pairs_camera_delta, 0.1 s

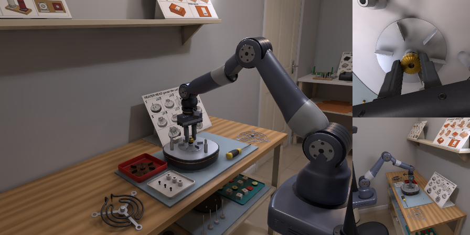R 66 96 1159, 5 95 32, -83 22 -51, 28. Base. Camera 571, -5 -95 -31

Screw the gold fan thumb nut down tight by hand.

position x=+0 y=+0 z=+0 rotation rx=+0.6 ry=+11.9 rz=+3.9 grip=-28 | base forward=+0 left=+0 turn_left=+0.0
